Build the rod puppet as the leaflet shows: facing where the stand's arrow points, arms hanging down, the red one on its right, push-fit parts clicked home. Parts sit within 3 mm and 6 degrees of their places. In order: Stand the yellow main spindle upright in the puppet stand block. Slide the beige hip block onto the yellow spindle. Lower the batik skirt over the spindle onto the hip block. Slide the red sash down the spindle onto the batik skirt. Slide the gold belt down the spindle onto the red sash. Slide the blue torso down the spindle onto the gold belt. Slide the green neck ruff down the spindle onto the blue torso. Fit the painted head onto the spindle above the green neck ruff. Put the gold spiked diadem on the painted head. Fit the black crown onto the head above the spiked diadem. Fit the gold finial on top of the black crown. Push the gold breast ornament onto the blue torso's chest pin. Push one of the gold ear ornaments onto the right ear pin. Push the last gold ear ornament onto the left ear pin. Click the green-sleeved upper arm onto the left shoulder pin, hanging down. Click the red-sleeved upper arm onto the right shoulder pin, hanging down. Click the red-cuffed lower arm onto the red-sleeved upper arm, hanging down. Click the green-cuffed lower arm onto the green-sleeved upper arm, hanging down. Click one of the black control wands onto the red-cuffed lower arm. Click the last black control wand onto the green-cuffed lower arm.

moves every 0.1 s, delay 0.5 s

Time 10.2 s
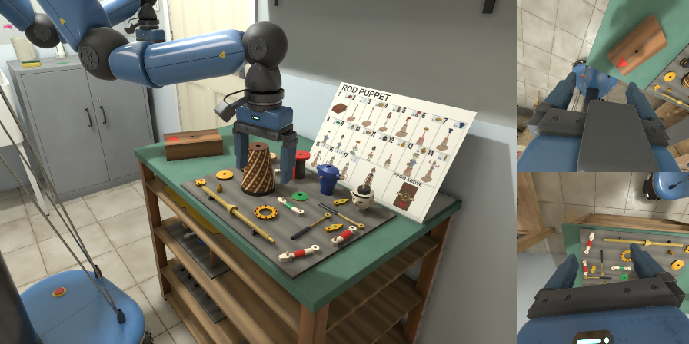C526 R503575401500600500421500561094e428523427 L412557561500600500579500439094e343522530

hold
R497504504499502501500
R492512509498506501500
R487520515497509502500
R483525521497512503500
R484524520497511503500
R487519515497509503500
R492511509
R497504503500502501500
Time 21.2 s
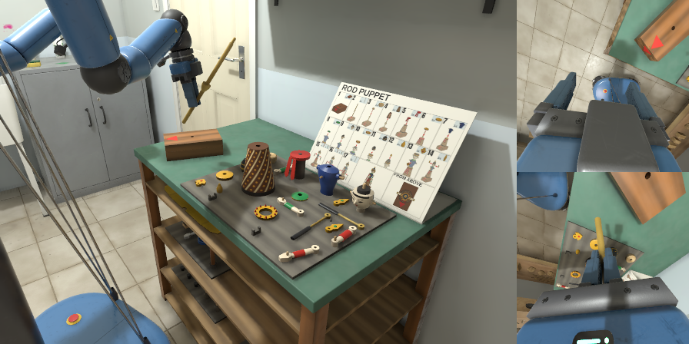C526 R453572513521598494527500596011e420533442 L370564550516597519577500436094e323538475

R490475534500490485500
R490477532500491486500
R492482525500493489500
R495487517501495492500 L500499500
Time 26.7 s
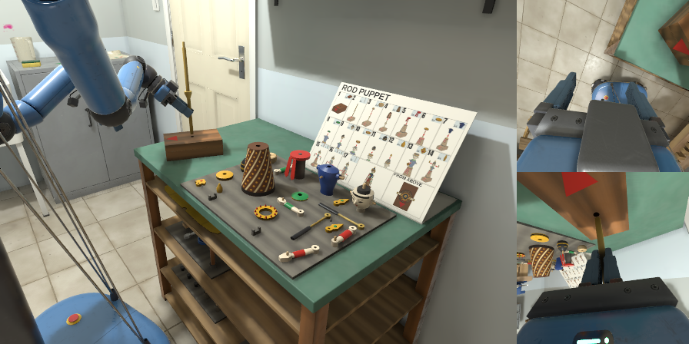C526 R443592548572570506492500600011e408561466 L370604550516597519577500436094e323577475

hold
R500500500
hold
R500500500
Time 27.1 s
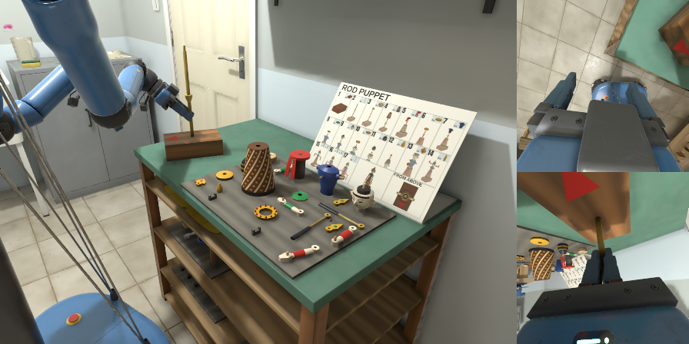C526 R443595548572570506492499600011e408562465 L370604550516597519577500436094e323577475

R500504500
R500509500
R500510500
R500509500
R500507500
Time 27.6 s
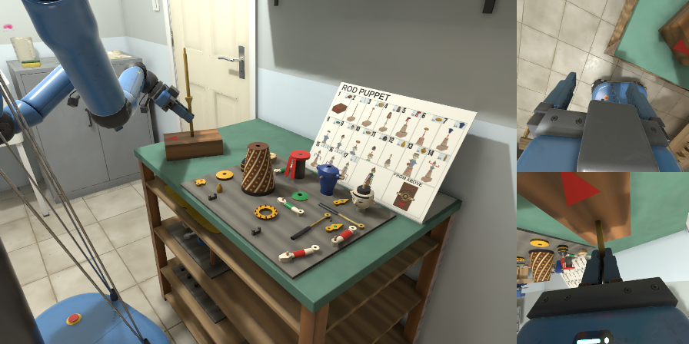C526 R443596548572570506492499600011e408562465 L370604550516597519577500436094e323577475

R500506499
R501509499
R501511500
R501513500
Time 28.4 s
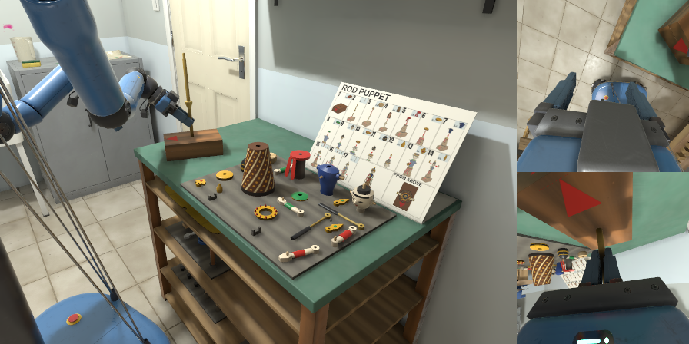C526 R443601548572569507492499600011e408562465 L370604550516597519577500436094e323577475

hold
R501512499
R501509499
R501506499
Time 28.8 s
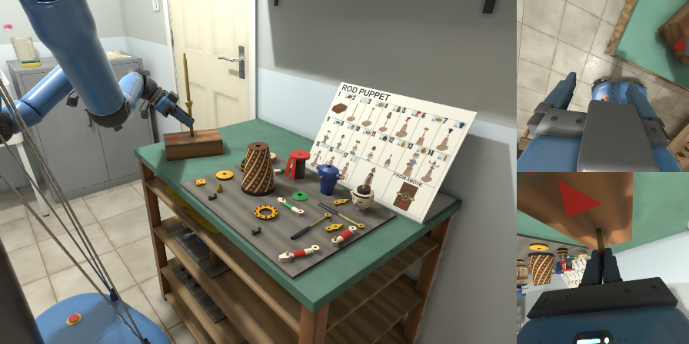C526 R443601548573568506492499600011e408562465 L370603549516597519577500436094e324577475

R501503499
R500500499
R500498499
R500497499
hold
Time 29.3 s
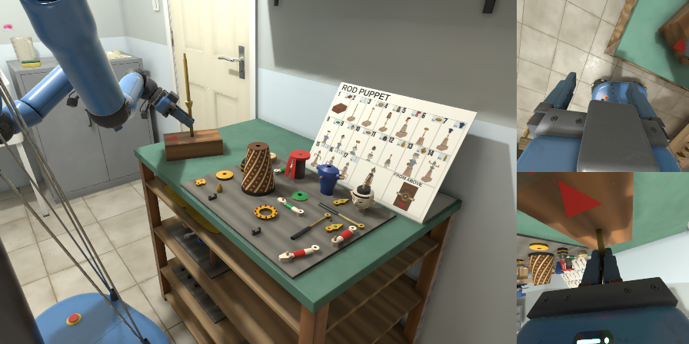C526 R443601548573568506492499600011e408562465 L370604550516597519577500436094e323577475

hold
R500499500500500501514
R500500500
hold
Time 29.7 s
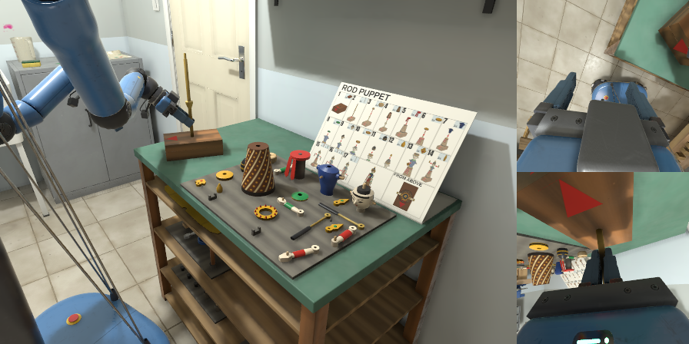C526 R443601548572569506492500600011e408562465 L370604550516597519577500436094e323577475

hold
R500501500
hold
hold
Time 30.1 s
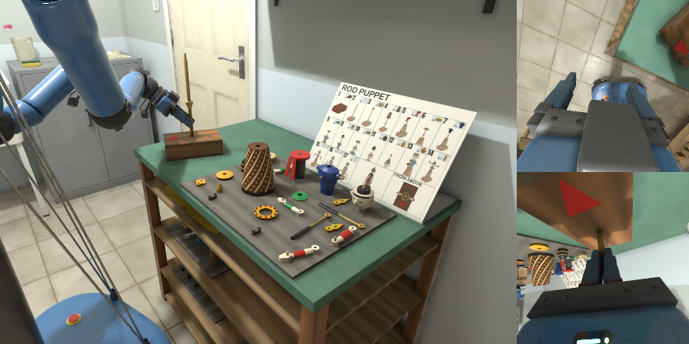C526 R443601548572569506492500600011e408562465 L370604550516597519577500436094e324577475

hold
hold
hold
R496489499
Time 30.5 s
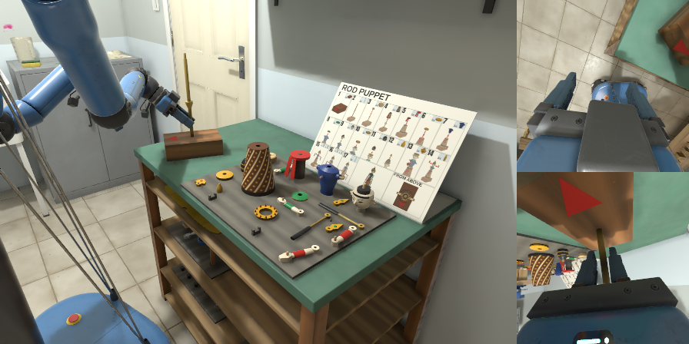C526 R443601548572570506492500600025e408562465 L370604550516597519577500436094e324577475

R491479498
R487478491500500502500
R487484482499499505500
R490501469499498509500
R495517458498498513500
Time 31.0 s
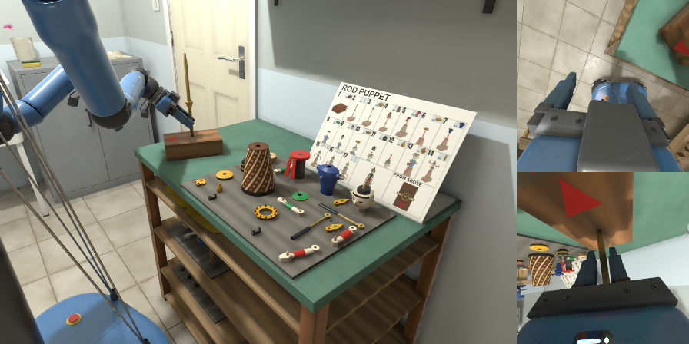C526 R443600548571570506492500600025e408562465 L370604550516597519577500436094e324577475

R505523457498500515500
R516520462498503516500
R527515472498507517500
R536510483499509516500
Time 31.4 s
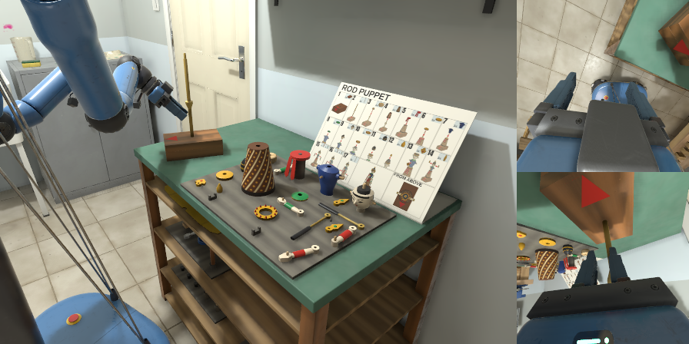C526 R438593543567574507490499600025e407564462 L370604550516597519577500436094e323577475

R540507491499511514500
R540504494500512513500
R537503495501513513500
R533503496501513512500
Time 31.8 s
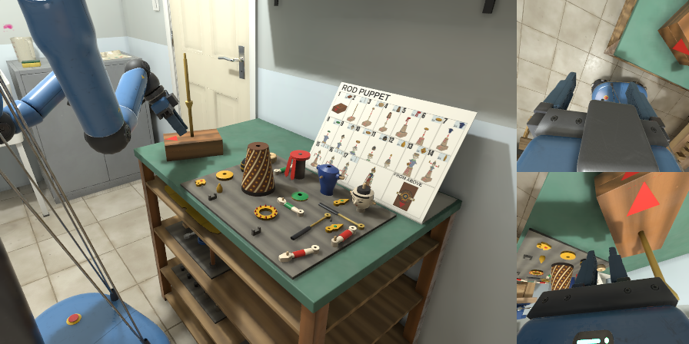C526 R442601525548587504492500600025e412572446 L370604550516597519577500436094e324577475

R529503497502514511500
R526503498503514511500
R523503499503514510500
R521503500503515509500
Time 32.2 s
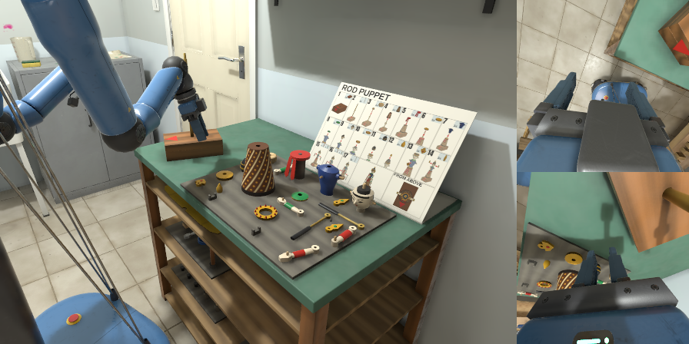C526 R459604521528596498509500600025e421571447 L370604550516597519577500436094e323577475

R520503500504515509500
R519503499505515509540
R518503499505514509540
R517502500506514509540
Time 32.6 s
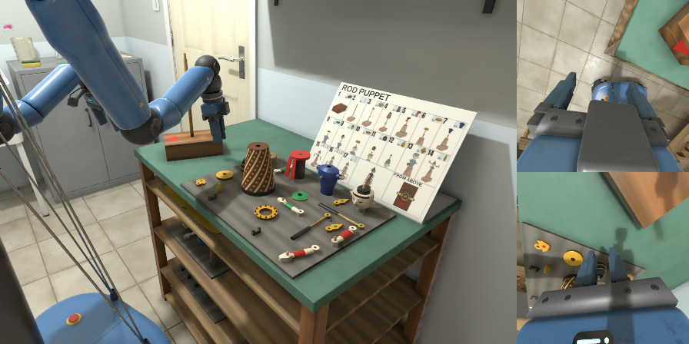C526 R471606519510599497530500595025e430568451 L370604550516597519577500436094e323577475

R517502500507514509540
R517502499507514508529
R518502500508514508500
R518502500508514508500
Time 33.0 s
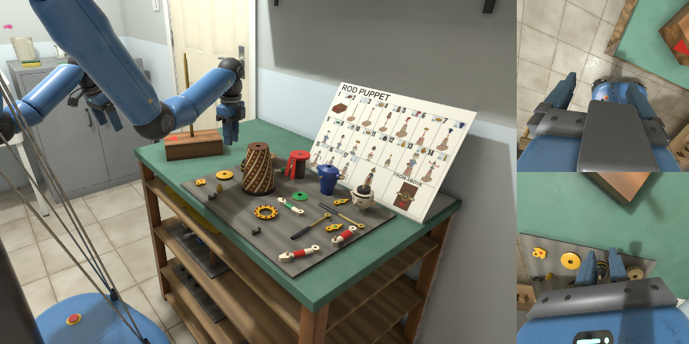C526 R480607519495600503551500586025e438565453 L370604550516597519577500436094e323577475

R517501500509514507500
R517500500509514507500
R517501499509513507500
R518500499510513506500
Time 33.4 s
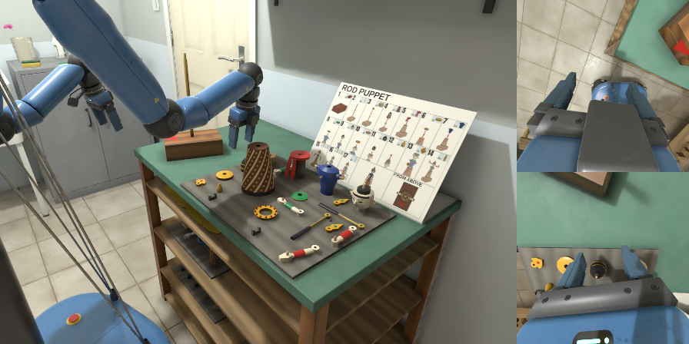C526 R488608519484597515569500573065e444564451 L370604550516597519577500436094e323577475

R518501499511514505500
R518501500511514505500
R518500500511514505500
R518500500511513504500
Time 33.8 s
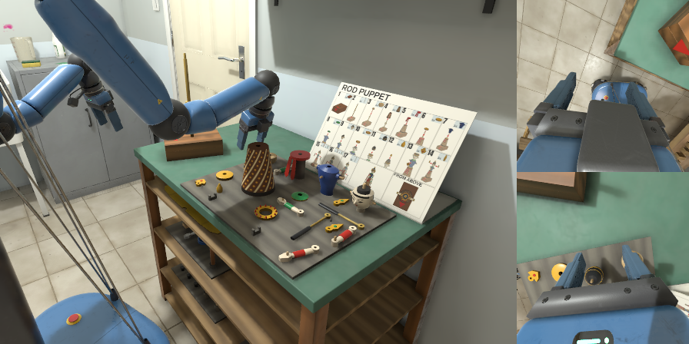C526 R496609519478592532583500556068e449563448 L370604550516597519577500436094e323577475

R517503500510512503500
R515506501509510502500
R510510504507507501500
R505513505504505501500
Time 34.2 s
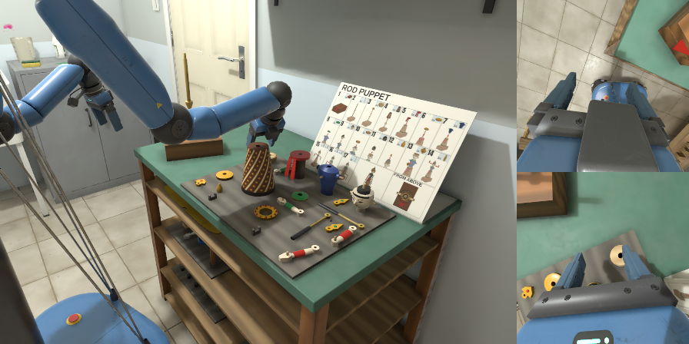C526 R503609519479584549592500540068e451564443 L370604550516597519577500436094e323577475

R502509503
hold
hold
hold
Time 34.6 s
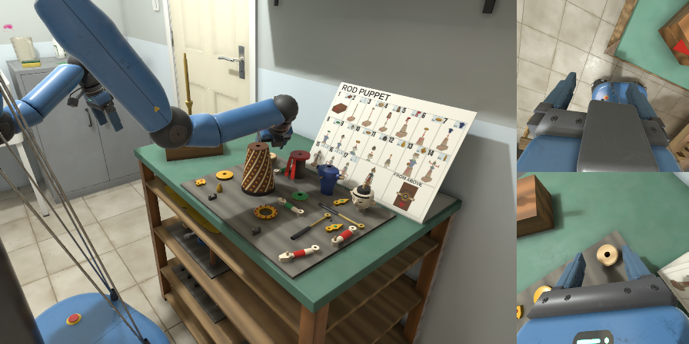C526 R511611519486574566598500521068e451565439 L370604550516597519577500436094e323577475

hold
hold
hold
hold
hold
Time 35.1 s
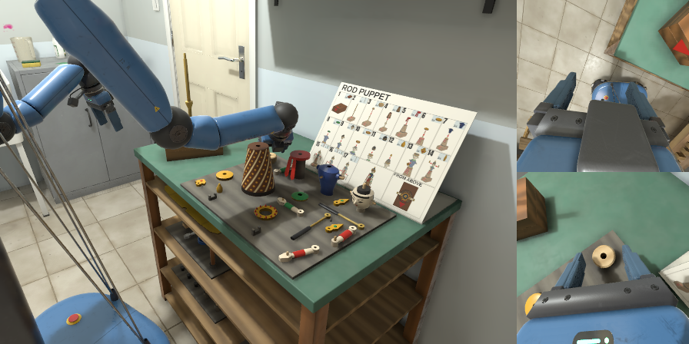C526 R512615520487572568598500518068e452565439 L370604550516597519577500436094e323577475

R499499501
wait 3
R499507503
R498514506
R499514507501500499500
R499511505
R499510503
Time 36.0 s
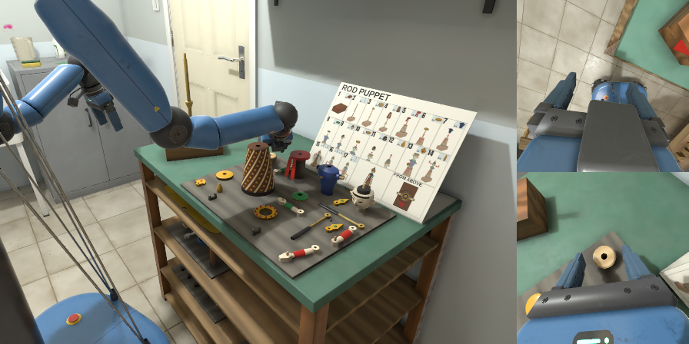C526 R512614521487572568598500518068e451565439 L370604550516597519577500436094e323577475

R499509503
R499505502
hold
hold
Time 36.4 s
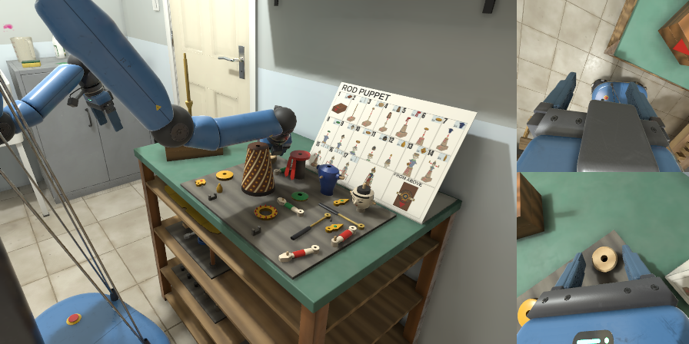C526 R511619523487572568598500518068e452564440 L370604550516597519577500436094e323577475

R500500500500500500460
R500500500500500500460
R500499500500500500460
hold
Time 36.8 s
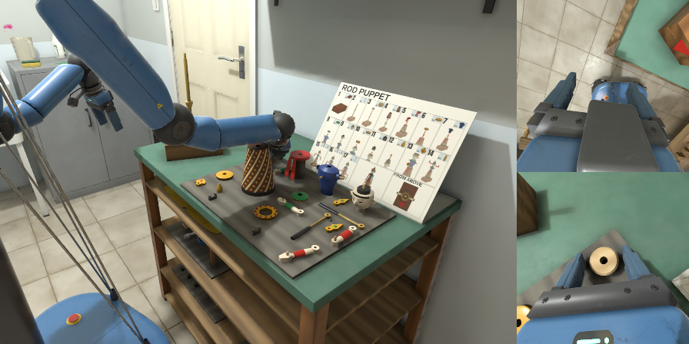C526 R511623524488572569598500518068e453564441 L370604550516597519577500436094e323577475

R500500500500500500460
R500500500500500500460
R500500499500500500490
R500500500500500500490
R500500500500500500490
hold
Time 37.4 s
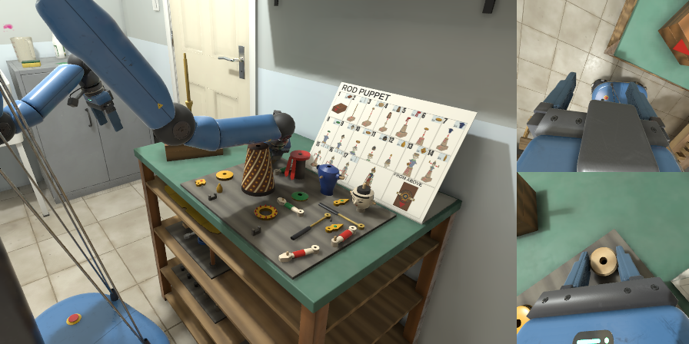C526 R511623524488572569598500518048e453564441 L370604550516597519577500436094e323577475

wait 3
R500489500
R498478501
R490472506500499500500
R480471511500497500500
R472469517500496500500
R466469520500496501500
R465471521500496501500
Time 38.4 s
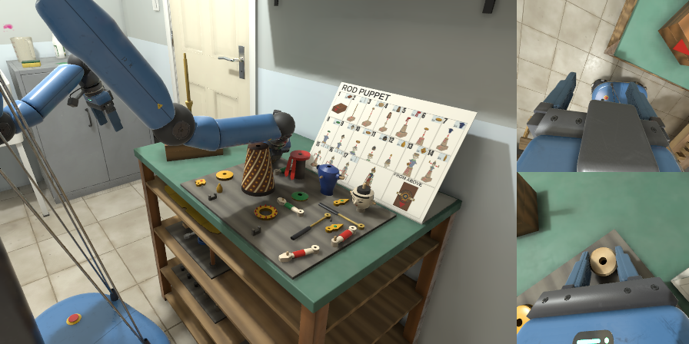C526 R511621524488572569598499518045e452564441 L370604550516597519577500436094e323577475

R467472520500495500500
R474478515500496500500
R482485510
R491492505501499501500
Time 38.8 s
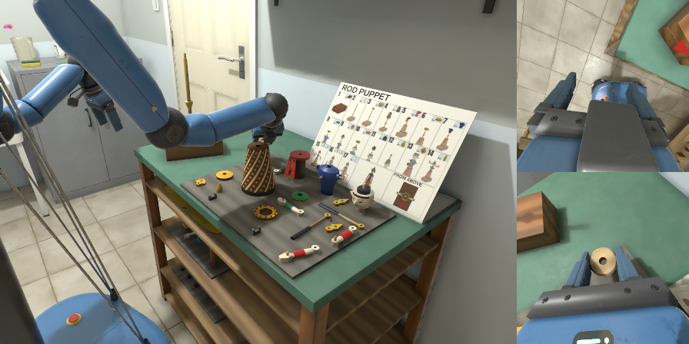C526 R503608529486572568598499521045e448566441 L370604550516597519577500436094e323577475

hold
hold
hold
hold
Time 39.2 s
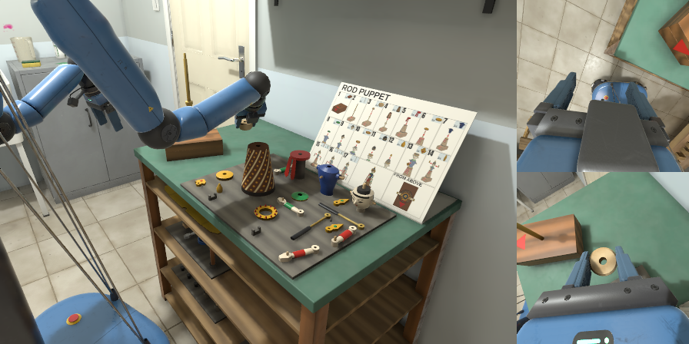C526 R489596537482572566596499527045e443567444 L370604550516597519577500436094e324577475

R500500500 B499496500
B496488500
B493478500
B490470500
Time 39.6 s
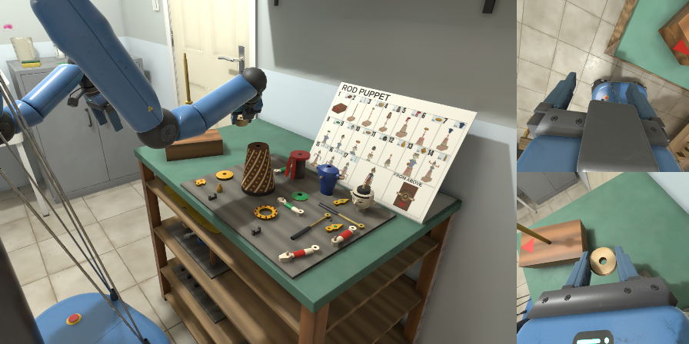C526 R487594539480572567596500528045e442567444 L370604550516597519577500436094e323577475

B488463500
B487458501
B486454501
B485453500
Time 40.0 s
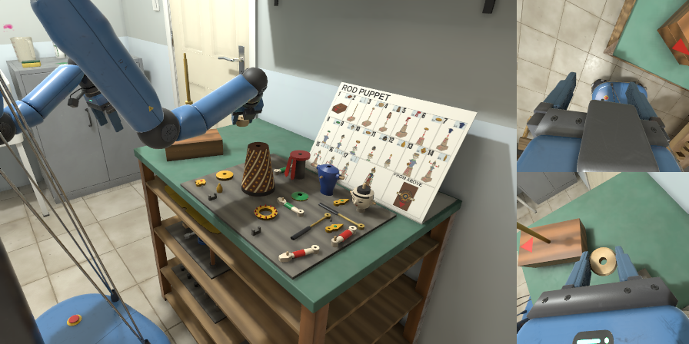C526 R487594538481572567596500528045e444567442 L371604549516597519577499436094e325577473

B485453500
B486454500
B486457500
B488462500
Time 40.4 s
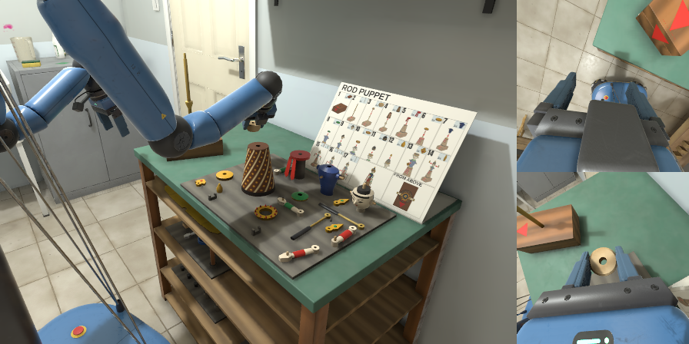C526 R498594524480572567596500528045e454567429 L382604535516597519577500436094e335577460

B490468500
B492476501
B495485501
hold
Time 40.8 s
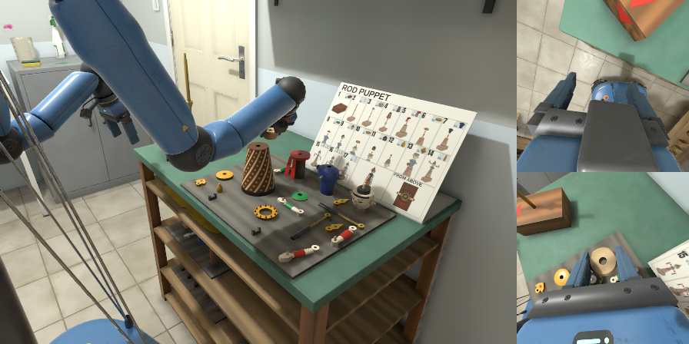C526 R512594507480572567596500528045e468567412 L395604518516597519577500436094e349577443

hold
hold
hold
hold
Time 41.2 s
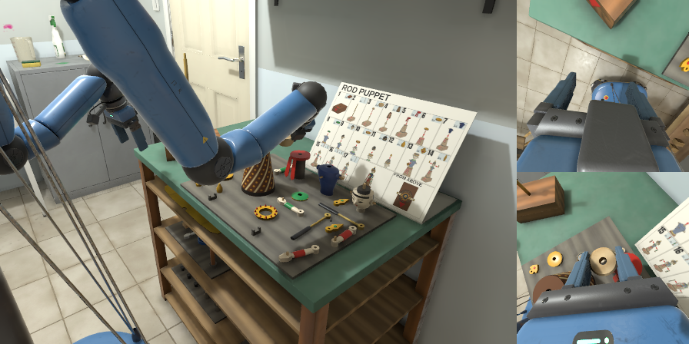C526 R521594495480571567596500528045e477567400 L404604506516597519577500436094e358577430

hold
R491492504500499500500
R480484512500498500500
R471476518500496500500
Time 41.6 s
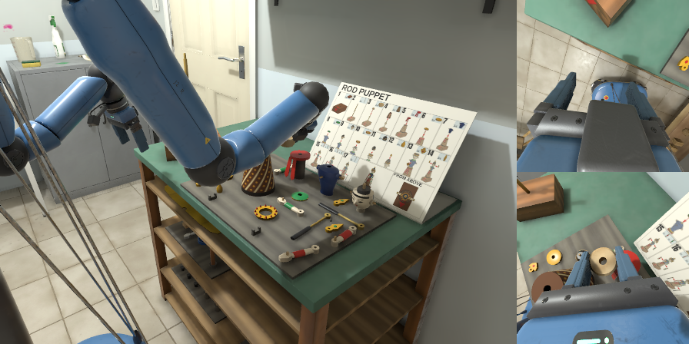C526 R522595494480572567596500528045e478567399 L405604505516597519577500436094e359577429

R465470521500495500500
R463468522500495500500
R463468522500495500500
R462467522500495500500
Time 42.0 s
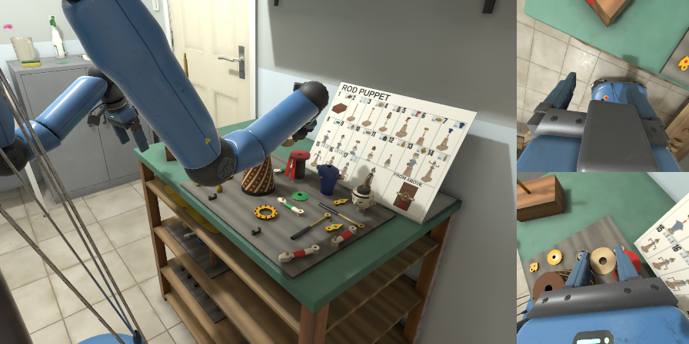C526 R521593494480572567596500529045e477567399 L405604504516597519577500436094e359577429

R462467522500495501500
R461467522500495501500
R461467523501495500500
R462468522500495500500
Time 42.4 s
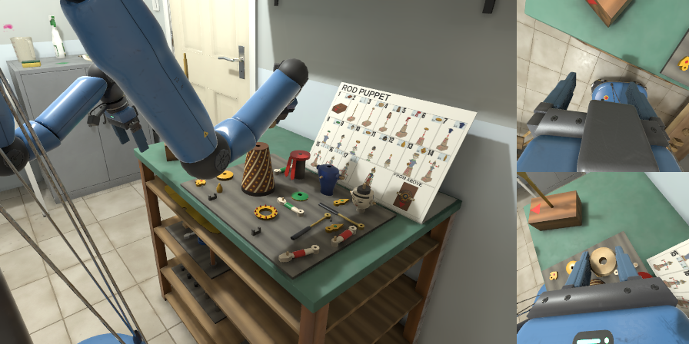C526 R506581503476572565594500535045e475566405 L405604505516597519577500436094e359577429

R463468522500496500500
R463468522500496500500
R462468522500495500500
R462467522500495500500
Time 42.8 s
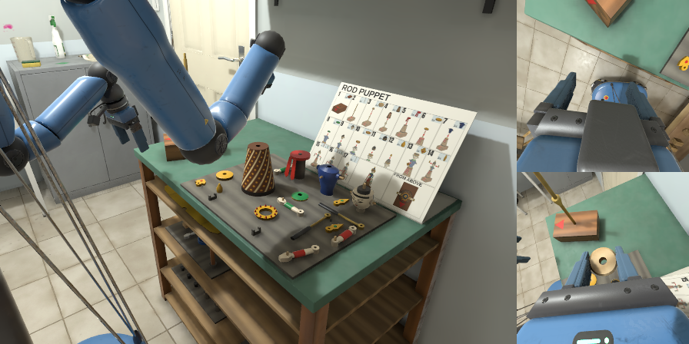C526 R491569512471572563591500541045e473562414 L405604505516597519577500436094e359577429

R462468522500495501500
R466471520501496501500
R471476518501497500500
R477484516500497500500
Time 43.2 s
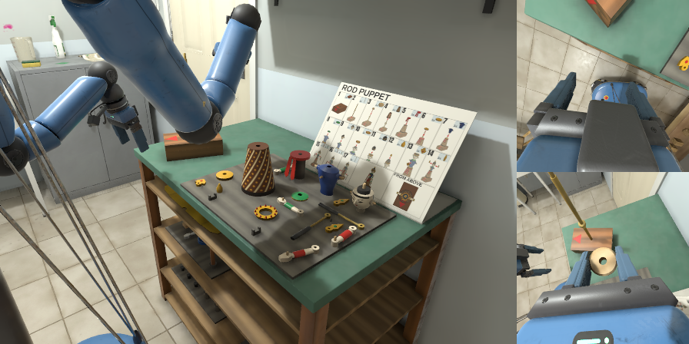C526 R472553524467572561588500548045e469555426 L405604505516597519577500436094e359577429

R483491514
R491497509
R497500504
hold
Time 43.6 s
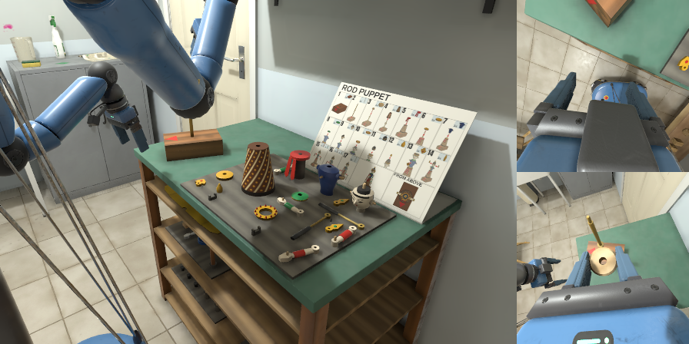C526 R456539533462572558584500554045e464545437 L405604505516597519577500436094e359577429

hold
R500500499
hold
hold
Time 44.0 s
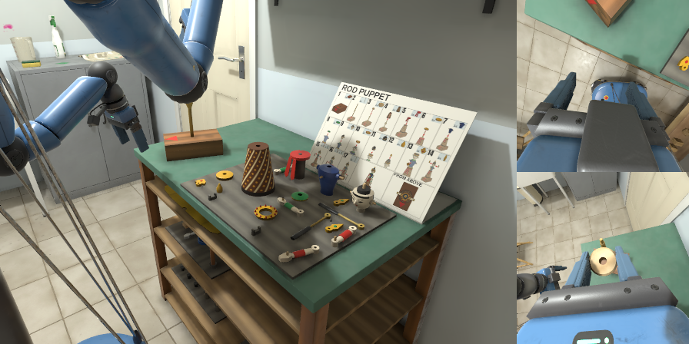C526 R448534540461572557583500556045e461539442 L405604505516597519577500436094e359577429

hold
hold
hold
hold
R493500509
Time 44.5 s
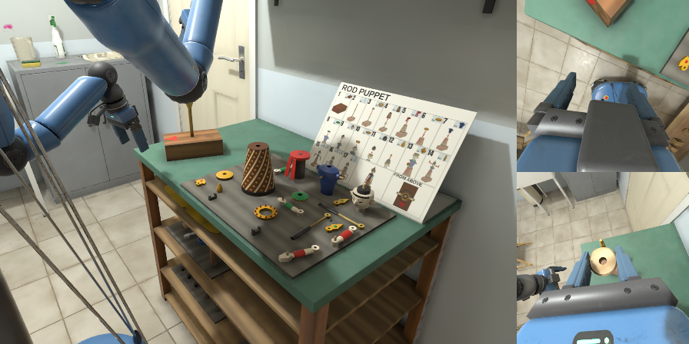C526 R448535540461572557583500556045e461540442 L405604505516597519577500436094e359577429

R487501518500500499500
R483501521
R484501521
R489502514501500500500
R496504506
R499505501
R500506499
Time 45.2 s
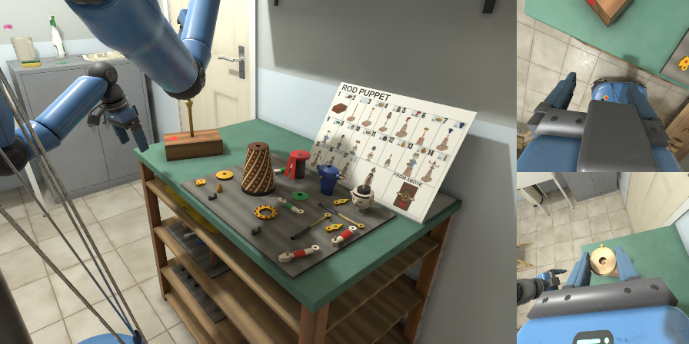C526 R445535544461572557582500557045e459537444 L405604504516597519577500436094e359577429

R500506499
R500507500
R500508500
R500509500
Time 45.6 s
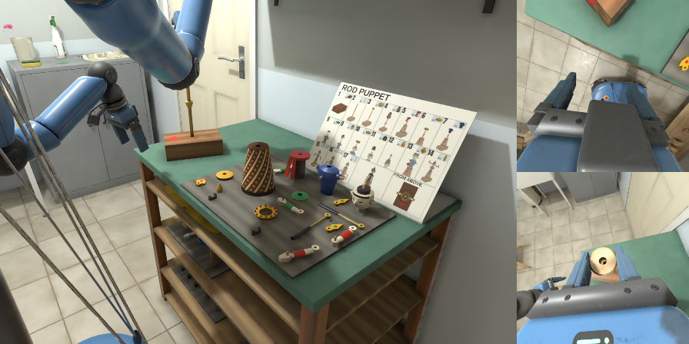C526 R440536550461572558582499557045e456533447 L405604505516597519577500436094e359577429

R500509500
R500508499
R500504499
R500501500
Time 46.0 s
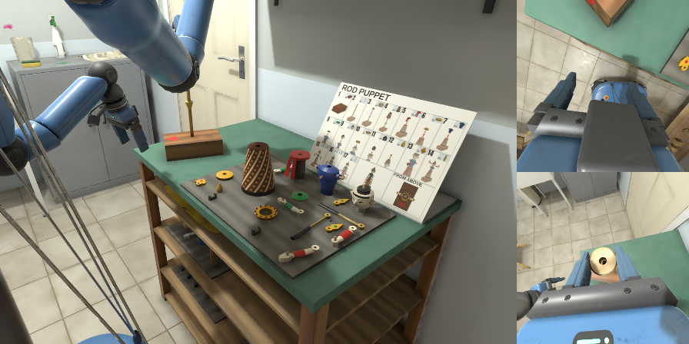C526 R441539550461572558582499557045e456535446 L405604505516597519577500436094e359577429

hold
hold
R500511500
R500524500
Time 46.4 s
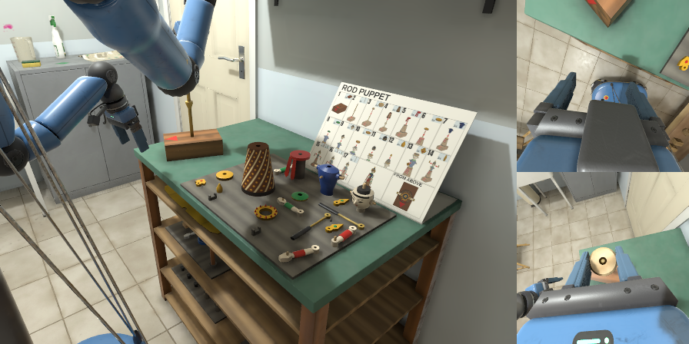C526 R441543550461572558582499557045e456537445 L405604505516597519577500436094e359577429

R500532499
R500535500
R500538500
R500537499
